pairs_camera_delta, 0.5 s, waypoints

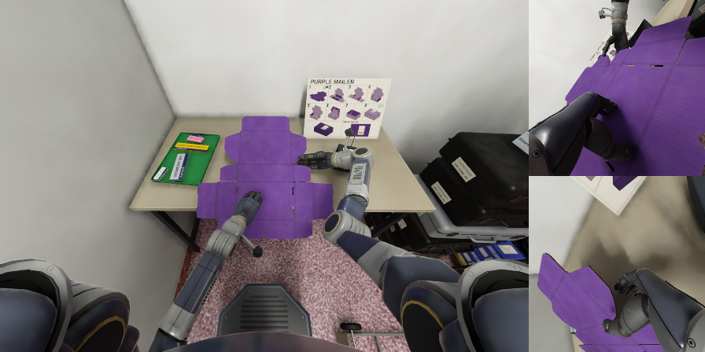R 159 -81 765, -100 2 10, 10 -7 99, 60, tips 15 10 124, 21 84 125, 4 84 125, -12 85 121, -27 83 111. L -46 133 715, -1 12 99, -55 83 -11, 79, tips 14 -4 125, 20 -97 127, 4 -99 124, -12 -97 121, -28 -98 106. Base. Head 0 52. Camera 1460, 0 -62 -79

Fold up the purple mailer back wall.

R: position x=-21 y=+1 z=-22 rotation rx=+9.2 ry=-1.2 rz=-5.3 grip=-18 thumb thumb_x=+1 thumb_y=+15 thumb_z=-1 index index_x=+0 index_y=-8 index_z=+0 middle middle_x=+0 middle_y=-5 middle_z=+0 ring ring_x=+0 ring_y=-6 ring_z=+0 little little_x=-1 little_y=-4 little_z=-2 | L: position x=-4 y=+8 z=+14 rotation rx=-10.8 ry=-0.8 rz=+0.4 grip=-2 thumb thumb_x=+1 thumb_y=+1 thumb_z=+0 index index_x=+1 index_y=-1 index_z=-1 middle middle_x=+0 middle_y=+3 middle_z=+1 ring ring_x=+0 ring_y=+0 ring_z=+0 little little_x=+0 little_y=+0 little_z=-1 | base forward=+0 left=+0 turn_left=+0.0 | head pan=+0.1 tilt=+0.0
